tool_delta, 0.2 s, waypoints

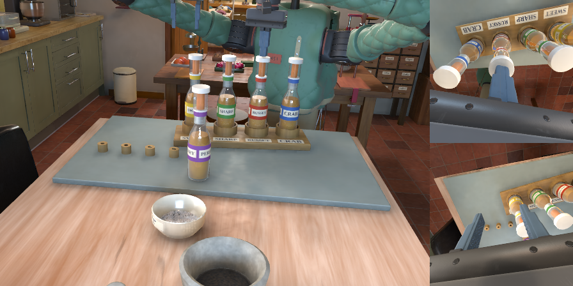R -84 170 1313, 0 100 0, 100 0 -3, 60. L 154 227 1217, 0 100 0, -93 0 37, 0. Base. Camera 1449, 2 40 92, 100 -4 0

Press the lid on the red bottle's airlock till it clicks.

R501500500 L499500516 B500500500
